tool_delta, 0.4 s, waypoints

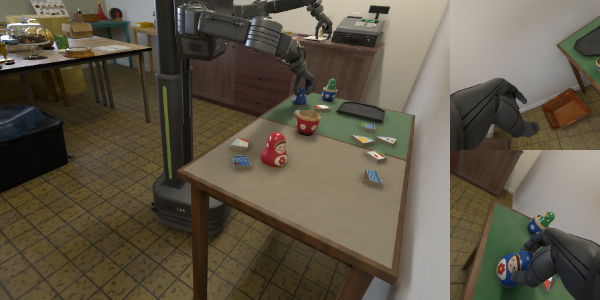R 355 354 1127, 0 100 0, 90 0 43, 36, tips 14 14 105, 18 62 105, 3 64 105, -11 57 102, -23 59 92. L 516 164 1463, 0 100 -1, -96 0 29, 26, tips 13 -13 105, 12 -66 105, 5 -36 62, -8 -34 55, -18 -33 50. Base. Camera 1205, 2 51 86, 100 -5 0

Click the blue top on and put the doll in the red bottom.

R500501485500500500485t500521495i500489498m501492498r500498500l500500500 L500500500500500500499t500500500i500499500m500500500r500500500l500500499 B500500500
